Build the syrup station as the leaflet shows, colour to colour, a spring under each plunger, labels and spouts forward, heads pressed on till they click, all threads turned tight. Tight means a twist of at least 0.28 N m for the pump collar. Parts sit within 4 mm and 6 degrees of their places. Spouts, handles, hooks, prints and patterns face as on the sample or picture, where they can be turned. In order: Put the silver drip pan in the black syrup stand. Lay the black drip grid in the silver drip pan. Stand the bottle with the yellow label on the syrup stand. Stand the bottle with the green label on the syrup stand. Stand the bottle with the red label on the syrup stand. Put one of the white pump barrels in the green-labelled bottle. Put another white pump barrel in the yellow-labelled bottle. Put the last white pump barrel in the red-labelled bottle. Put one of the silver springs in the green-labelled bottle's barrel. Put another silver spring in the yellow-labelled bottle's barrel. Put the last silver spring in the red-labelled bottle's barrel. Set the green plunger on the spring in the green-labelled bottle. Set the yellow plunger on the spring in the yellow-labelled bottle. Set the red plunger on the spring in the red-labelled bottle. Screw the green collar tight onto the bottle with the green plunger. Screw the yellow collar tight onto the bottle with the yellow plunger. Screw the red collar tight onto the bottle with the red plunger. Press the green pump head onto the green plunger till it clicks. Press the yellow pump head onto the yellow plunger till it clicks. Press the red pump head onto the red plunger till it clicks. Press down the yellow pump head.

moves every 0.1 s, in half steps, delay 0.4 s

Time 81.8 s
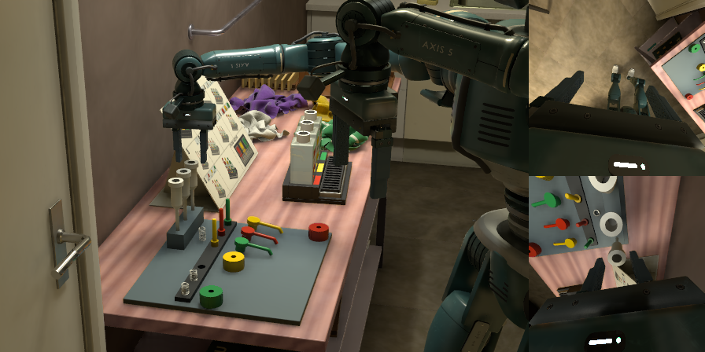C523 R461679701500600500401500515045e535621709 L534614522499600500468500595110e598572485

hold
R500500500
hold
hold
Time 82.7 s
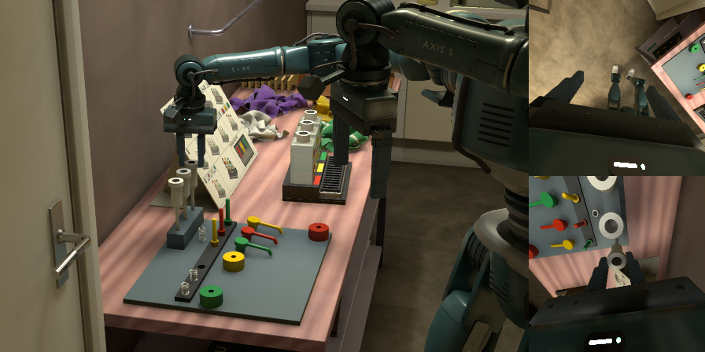C523 R461681701500600500401500515032e535622710 L534614522499600500468500595110e598572485

R517444525500514500500
R535452545500526498500
R548460561498534498500
R556466570498536500500
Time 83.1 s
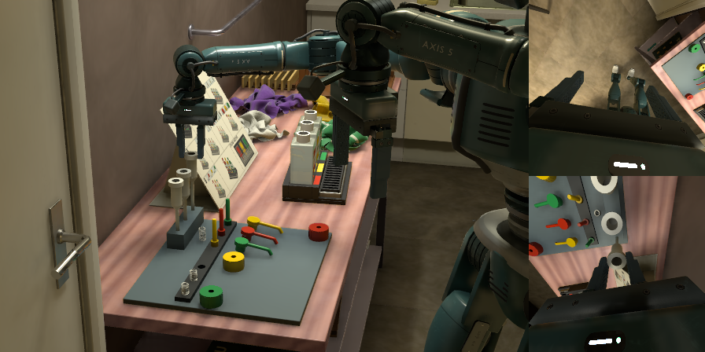C523 R461672701499600500401499516031e536618711 L534614522499600500468500595110e598572485

R558470572500536500500
R558470572500536500500
R558472572500538498500
R558474572500538498500
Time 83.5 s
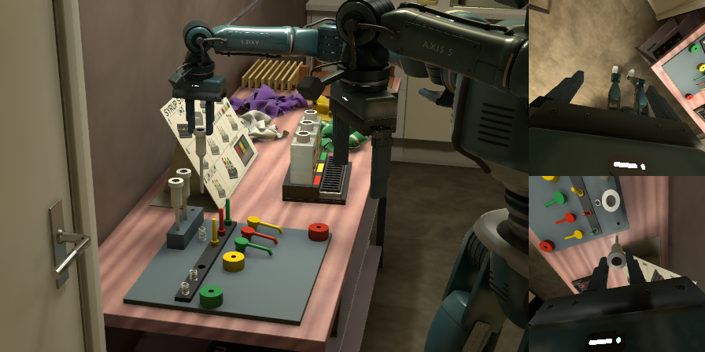C523 R469662712500600500407500535031e545613719 L534614522499600500468500595110e598572485

R558476574500536500500
R558476574500536500500
R558476574500536500500
R558478574500536500500e550478513
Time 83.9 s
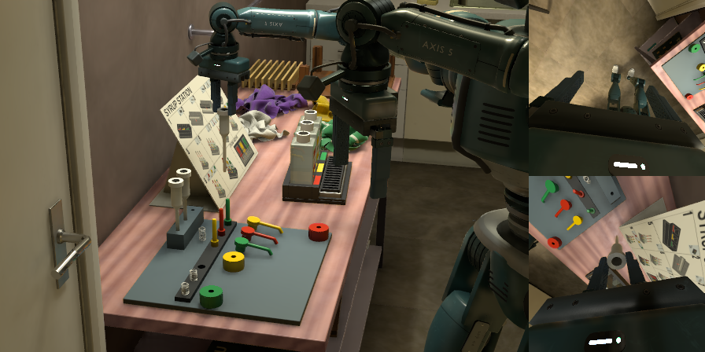C523 R482656727500600500420500560031e558607727 L534614522499600500468500595110e598572485

R560478574500536498500e548484509
R558478574500536498500e538486507
R558478574502538500500e534484507
R560478574502538500500
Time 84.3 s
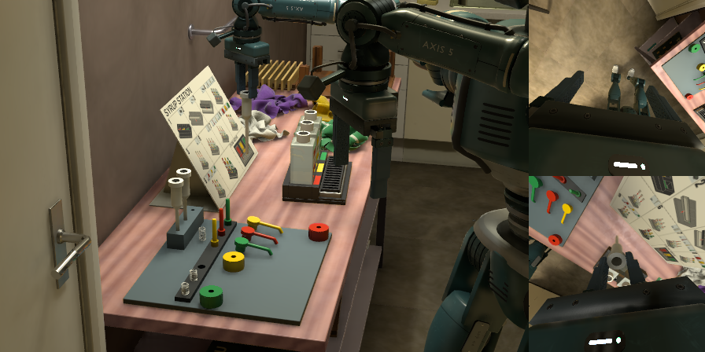C523 R495650743499600500439500580031e570601731 L534614522499600500468500595110e598573485

R560478574500536500500
R560478574500536500500
R558480574502536500500
R558482574502536498500
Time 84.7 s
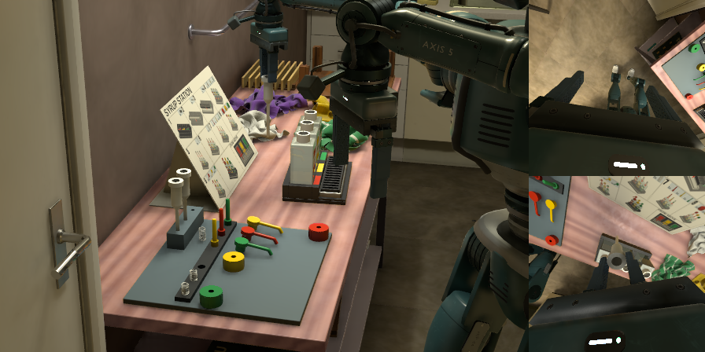C523 R508646759500600500464500593031e578597732 L534614522499600500468500595110e598573485

R558482574500536498500
R556486570500534500500
R544494553502526500500
R529500535502516500500
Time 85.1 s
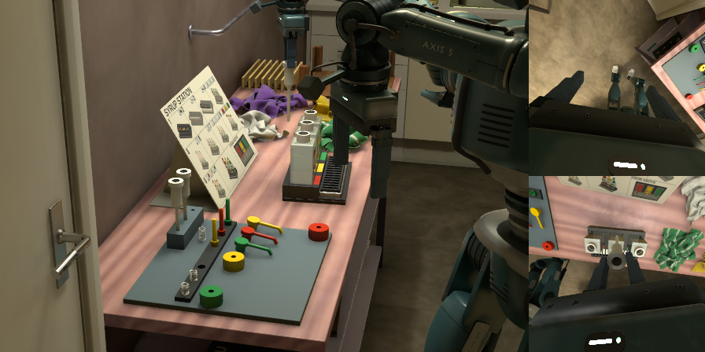C523 R521641775499600500491500600031e581595733 L534614522499600500468500595110e598573485

R513502518
hold
hold
hold
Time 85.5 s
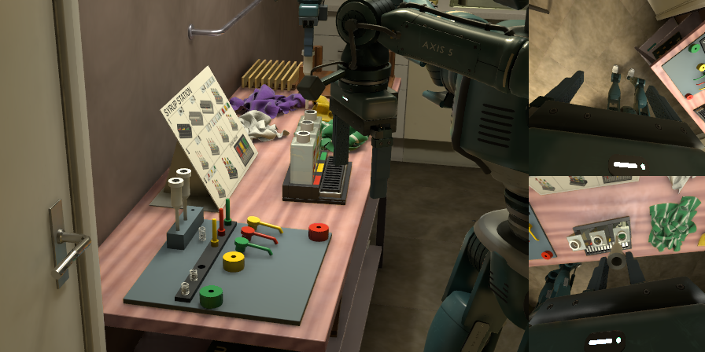C523 R532639789499600500514500599031e580595732 L534614522499600500468500595110e598573485

R500508500
R500518500
R500530500
R500542500
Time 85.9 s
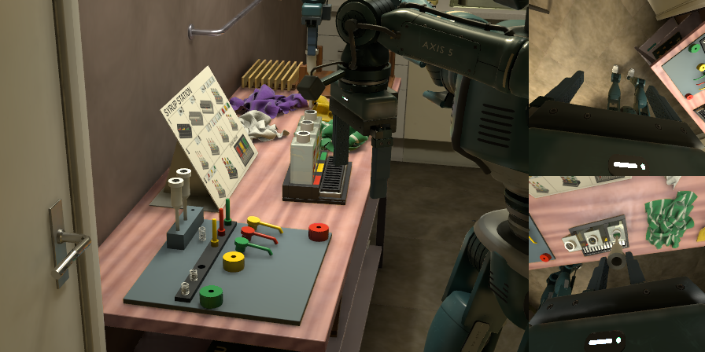C523 R533639790500600500515500599031e579595732 L534614522499600500468500595110e598573485

R500558498e508522506
R500570500
R500578500500500500500
R502580500
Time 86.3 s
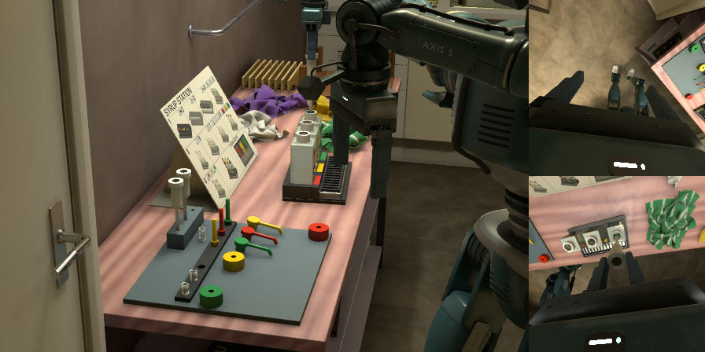C523 R533644790500600500515500599031e581596733 L534614522499600500468500595110e598573485

R500574500
R500566500
R500558500
R500550500
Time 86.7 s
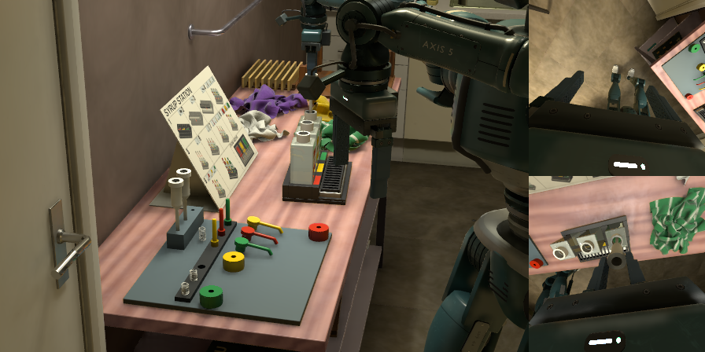C523 R533660790500600500515500599031e581601733 L534614522499600500468500595110e598573485

R500536500
R500524500
hold
hold
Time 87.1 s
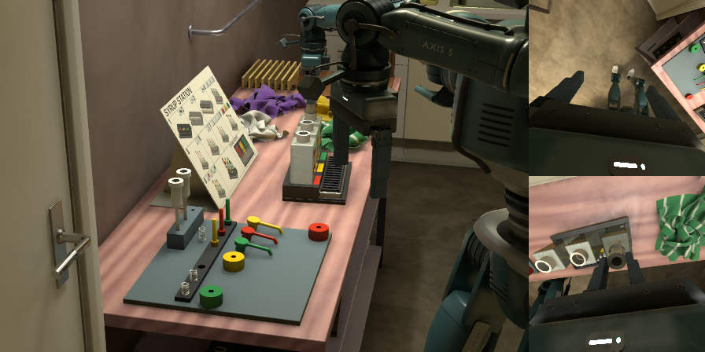C523 R533675790500600500515500599031e578604733 L534614522499600500468500595110e598573485

R500502500
hold
R500502500500500500512
hold
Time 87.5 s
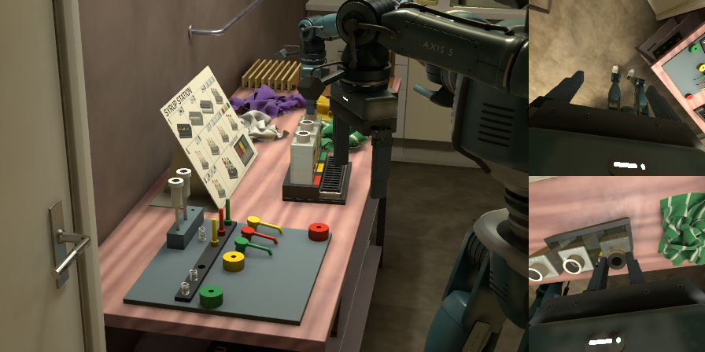C523 R533679790500600500515500599031e577605733 L534614522499600500468500595110e598572485

hold
hold
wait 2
R500482500
R498466496500500500503
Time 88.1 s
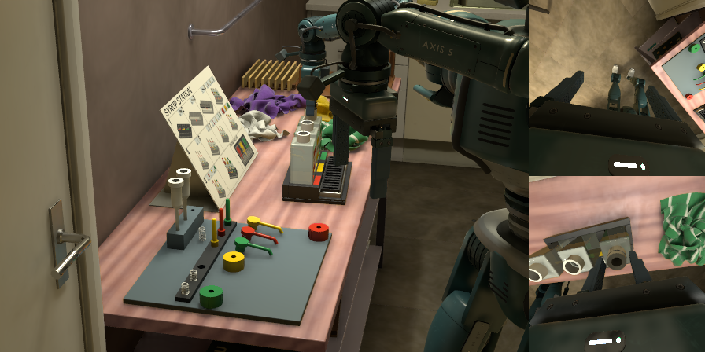C523 R533679790500600500515500599043e577605733 L534614522499600500468500595110e598573485

R483466475500496500500
R463474451500492498500e520490501
R450480430500490498500e518492501
R440486418498488500500e508496500
R439492414498488500500
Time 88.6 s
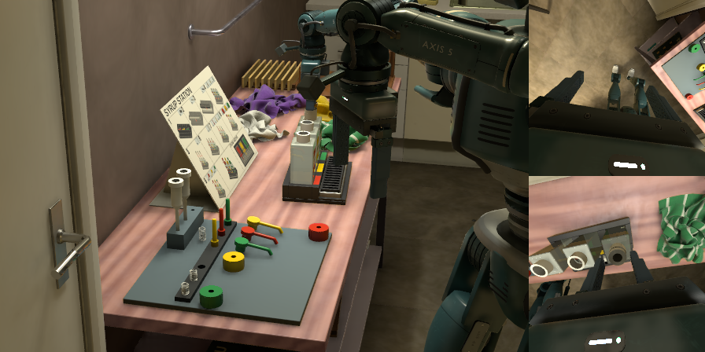C523 R531674788499600500514500599046e580603733 L534614522499600500468500595110e598572485

R437498414500488500500
R437500414500488500500
R439500414498488502500
R439500414498486500500
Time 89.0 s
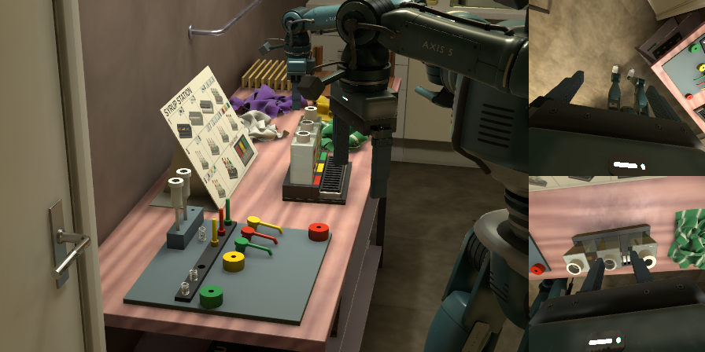C523 R519670771500600499506501600046e582602733 L534613522499600500468500595110e598573485

R439500414500486500500
R437502414500488500500
R436502416500488500500
R436502416500488500500
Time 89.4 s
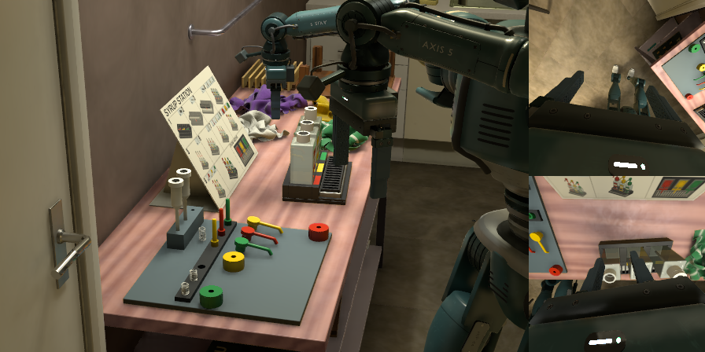C523 R506670753500600500496500600046e576602732 L534614522499600500468500595110e598573485

R439504414500488500500
R439504414498488500500
R439504414498488500500
R437504414500488502500
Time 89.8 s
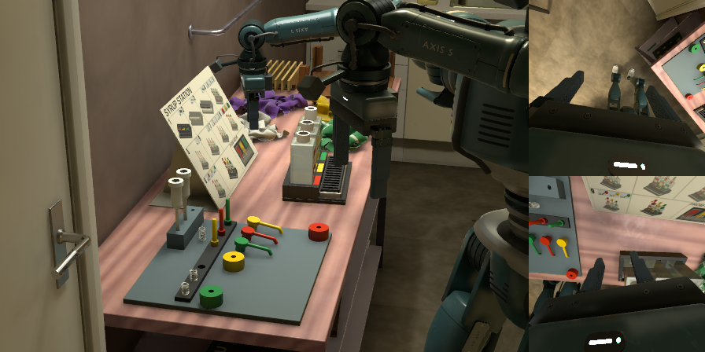C523 R492670734500600500487500599046e565605730 L534614522499600500468500595110e598573485

R438504416500486502500
R439504414500486500500e431512456
R438506416500488500500
R438508418500488500500
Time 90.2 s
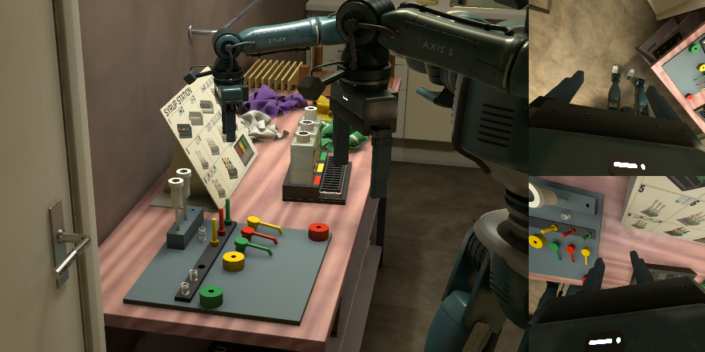C523 R478671716500600500478500597046e552610724 L534614522499600500468500595110e598573485

R444510422500490500500
R458510441500492502500
R473512463
R488508484500498500500
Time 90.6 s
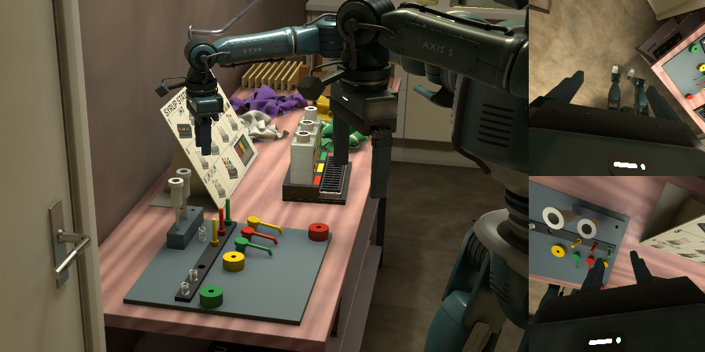C523 R465673697501600500468501595046e537613713 L534614522499600500468500595110e598573485

hold
hold
hold
hold
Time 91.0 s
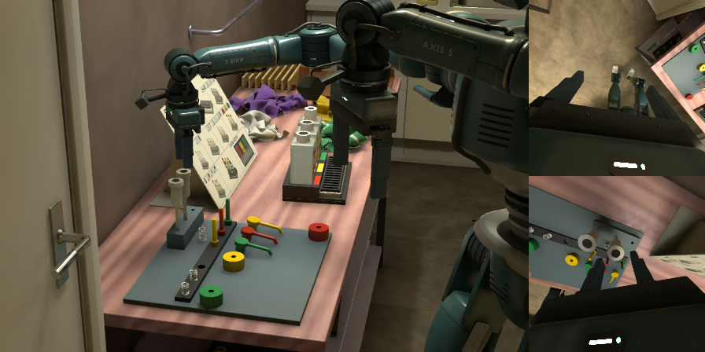C523 R458675688500600500464500593046e530615705 L534614522499600500468500595110e598573485

R500514500
R500526500
R500530500
R500526500
R500516500
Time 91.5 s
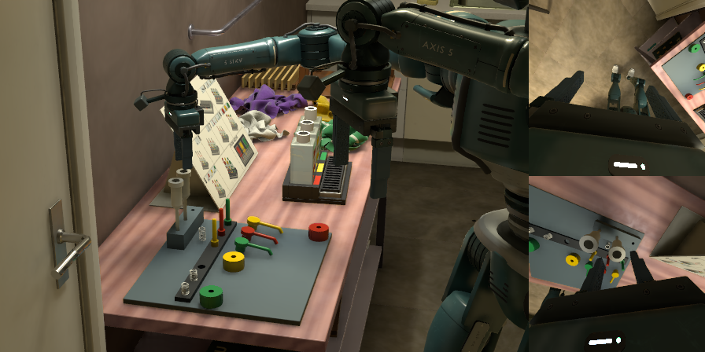C523 R458676688500600500464500593046e530615705 L534614522499600500468500595110e598573485

hold
hold
R500500500500500502483
hold
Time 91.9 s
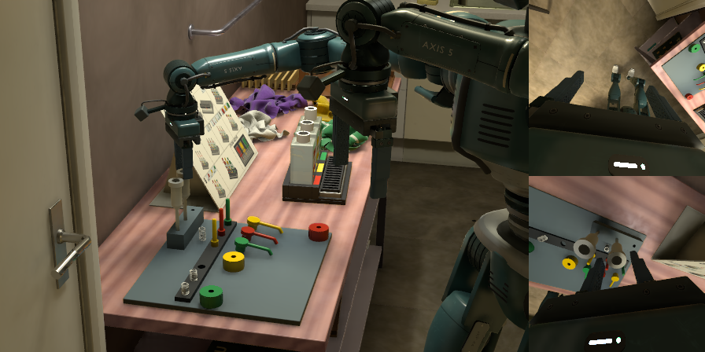C523 R458681688501600500464500593046e530617705 L534614522499600500468500595110e598573485

R500500500500500500500
hold
hold
hold
hold
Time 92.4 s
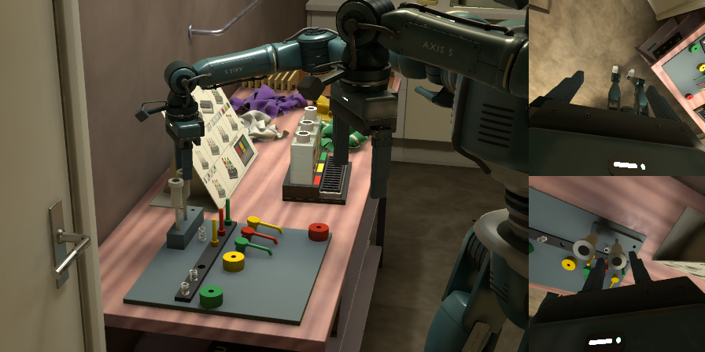C523 R458681688500600500464500593033e530617705 L534614522499600500468500595110e598573485

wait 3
R500478500500500500490
R500458500500500500490
R500444500500500500490
R504440506
R523442529500502500500
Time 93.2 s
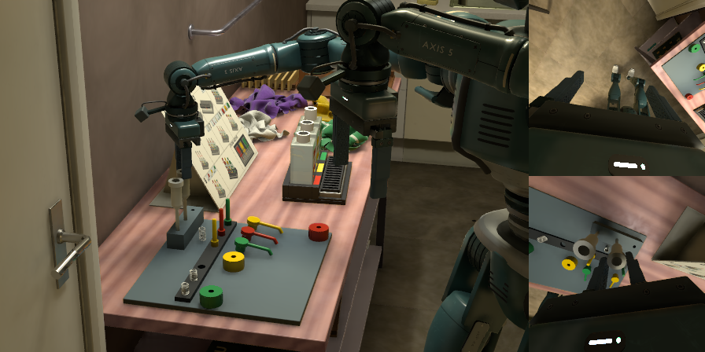C523 R458679688500600500464500593031e530617705 L534614522499600500468500595110e598573485

R544448551500504500500
R560456570500506500500
R566460576
R570464580500504498500
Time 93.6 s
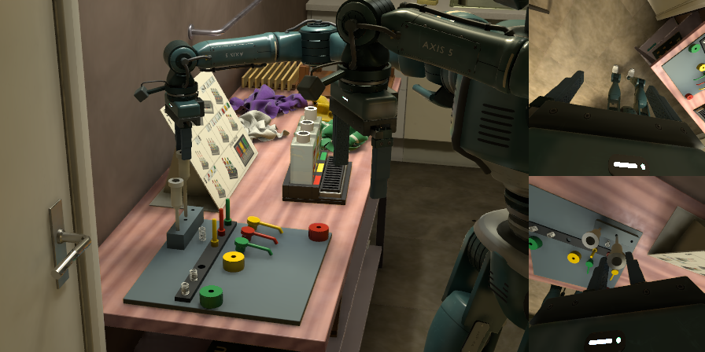C523 R460667690500600500465500594031e533612708 L534614522499600500468500595110e598573485

R570466580498506498500
R572470582
R572472582500504500500
R572472582500506500500
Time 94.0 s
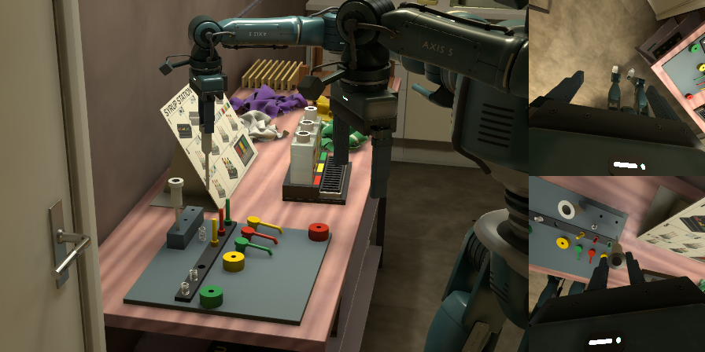C523 R474658706500600500468500595031e547609721 L534614522499600500468500595110e598573485

R572472582500506498500
R572472582500506498500e567494522
R572472582e564500516
R572474582500504500500
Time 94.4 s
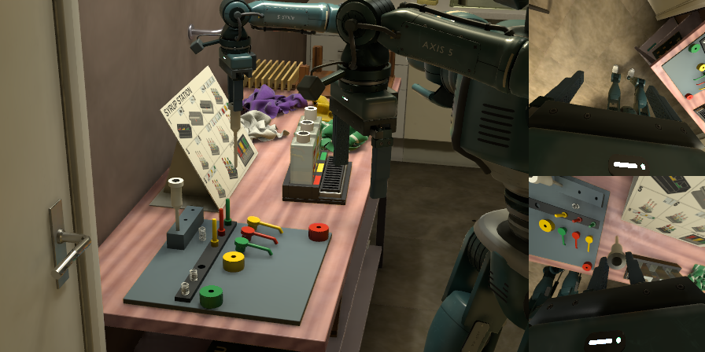C523 R490652724499600499472500596031e564605729 L534614522499600500468500595110e598573485

R572476584500506500500
R572476582502506500500
R572476582502504498500
R572478582500504498500
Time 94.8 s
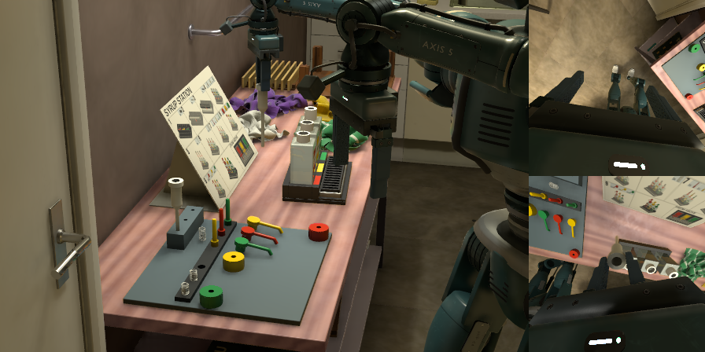C523 R505646742500600499475501597031e578605733 L534614522499600500468500595110e598573485

R568482578500506500500e538482499
R552490562
R535498539
R515502518
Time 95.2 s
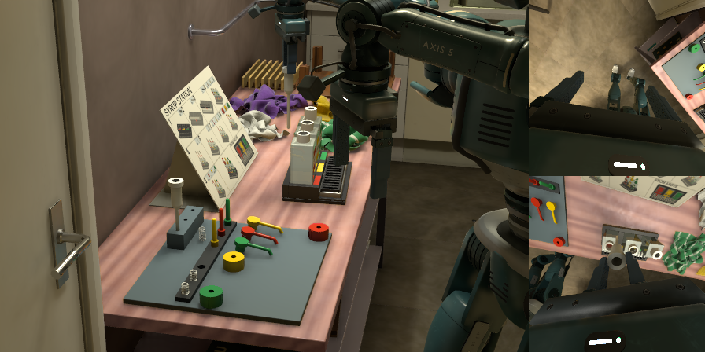C523 R521641760500600499479501598031e589603734 L534614522499600500468500595110e598573485

R504502506
hold
hold
R500508498
